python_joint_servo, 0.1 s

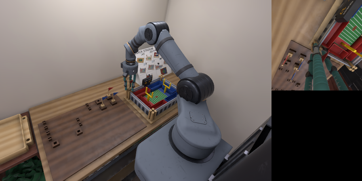R joints 49 -46 55 79 -14 54 -3, 609 -145 114, -1 0 -100, -25 -97 0, 39. Torso joints 914. Base. Camera -5 326 719, 59 -51 -63, -61 -79 6
arm.servo_j([0.855, -0.796, 0.964, 1.377, -0.251, 0.940, -0.054])
arm.gripper.move(0.039)
torso.move(0.914)
base.move(0.000, 0.000, 0.000)

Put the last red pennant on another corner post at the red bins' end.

arm.servo_j([0.851, -0.792, 0.929, 1.384, -0.261, 0.973, -0.064])
